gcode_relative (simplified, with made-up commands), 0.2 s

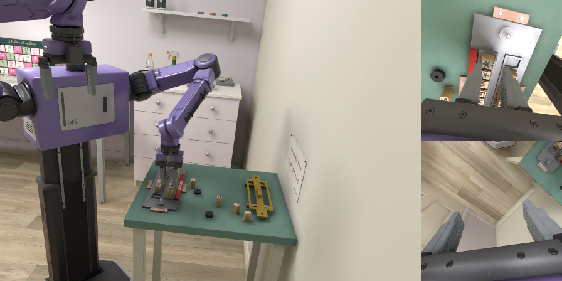R 390 -164 453, 0 0 -100, 0 100 0, 94. L 367 178 75, 0 0 -100, -73 -68 0, 31. Base. Camera 1153 -476 666, -63 68 -38, 71 70 10

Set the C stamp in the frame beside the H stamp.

T2 G91 G1 X54.6 Y26.8 Z-0.5 A-0.2 B0.0 C1.8 S31.1
